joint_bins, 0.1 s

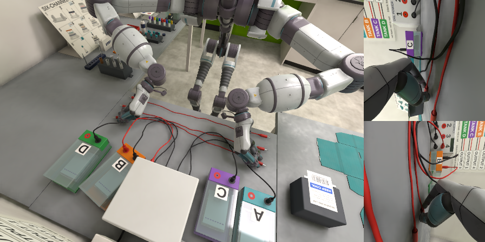R joints 136 49 -123 119 18 -83 50, 781 -306 16, 33 -75 -57, 93 37 6, 5, tips 21 40 153, 23 77 155, 8 54 93. L joints 119 49 -102 114 17 -96 43, 784 311 17, 18 80 -58, -98 17 -6, 5, tips 21 -40 153, 24 -76 155, 9 -54 92. Torso joints 296. Base. Camera 1173 101 632, -60 -17 -78, -33 94 4

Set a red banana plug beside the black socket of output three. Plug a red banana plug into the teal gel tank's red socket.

128 128 128 128 128 128 128 16 128 128 128 128 128 128 128 128 128 128 128 128 128 128 128 128 10 128 128 128 128 128 128 128 128 128 128 128 128 128
